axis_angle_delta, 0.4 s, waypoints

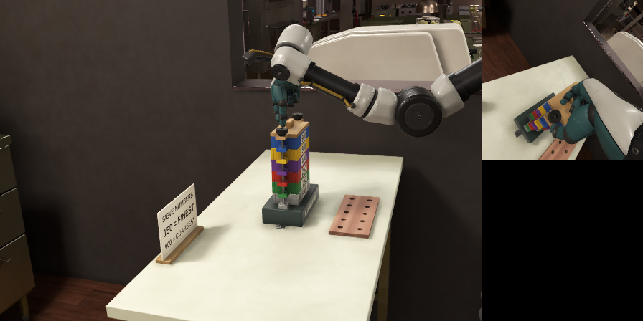R 596 -354 1049, 1 1 -100, 23 -97 0, 26, tips 15 18 124, 15 76 125, 7 43 74, -10 40 65, -21 39 58. Base. Camera 515 997 1375, 13 -94 -31, -99 -12 -5

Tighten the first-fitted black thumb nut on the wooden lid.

position: -0.2 -0.2 0.0; rotation: -0.02 -0.01 1.00 47.6; gripper: 2.7; thumb: 0.0 0.0 0.0; index: 0.0 0.0 0.0; middle: 0.0 0.0 0.0; ring: 0.0 0.0 0.1; little: 0.0 0.0 0.1
base: 0.0 0.0 0.0
